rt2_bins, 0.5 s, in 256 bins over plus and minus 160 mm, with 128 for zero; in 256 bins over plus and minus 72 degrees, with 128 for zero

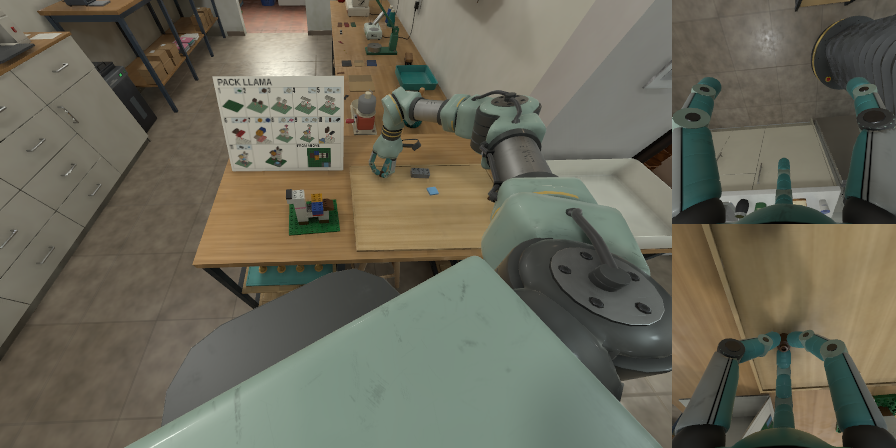R 555 -456 869, 0 1 -100, -49 87 1, 11, tips 0 -13 146, 11 6 147, -12 7 147. L 291 448 1167, 0 0 -100, 0 -100 0, 142, tips 0 82 147, 71 -41 147, -71 -41 147. Base. Head -27 56. Camera 88 -32 1438, 50 -25 -83, -45 -89 0

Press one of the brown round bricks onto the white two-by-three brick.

0 124 147 155 128 128 125 255 128 128 128 128 128 128 128 128 128 128 128 128 128 128 128 0 128 128 128 128 128 128 128 128 128 128 128 128 128 128
